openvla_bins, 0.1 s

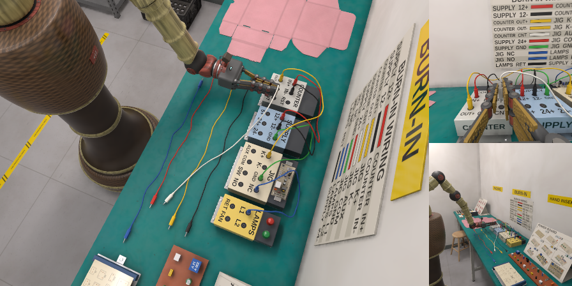R 192 -182 926, 93 35 -15, -38 86 -35, 10. Base. Camera 895, -5 -39 -92

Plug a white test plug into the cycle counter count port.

128 129 131 127 129 128 0 128 128 128
